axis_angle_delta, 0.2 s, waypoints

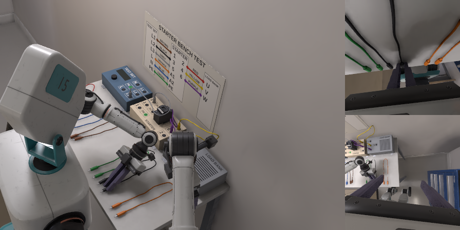R 384 -216 404, 22 17 -96, -13 -97 -20, 128. L 306 138 17, -75 -9 -66, 12 -99 0, 13. Base. Camera -58 -731 1309, 43 59 -68, 85 -51 10

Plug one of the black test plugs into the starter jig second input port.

right position: 0.0 0.0 0.0; rotation: -0.36 0.93 -0.05 0.2
left position: 0.0 0.0 0.5; rotation: 0.02 -0.45 0.89 0.3; gripper: 0.0
base: 0.0 0.0 0.0
